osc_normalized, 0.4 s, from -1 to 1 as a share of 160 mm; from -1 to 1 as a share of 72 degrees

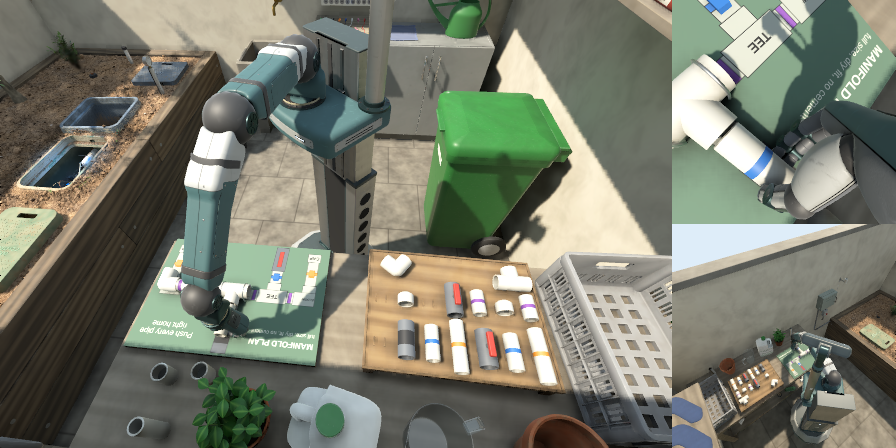R 588 278 923, 40 -45 -80, -53 60 -60, 27, tips 15 24 124, 24 65 125, 6 66 125. Base. Camera 537 697 1732, -39 -47 -79, -75 67 -2

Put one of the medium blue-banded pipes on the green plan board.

[-0.026, -0.026, -0.002, 0.000, 0.000, 0.000, 0.75, 0.000, 0.000, 0.000, 0.000, 0.000, 0.000, 0.000, 0.000, 0.000, 0.000, 0.000, 0.000]
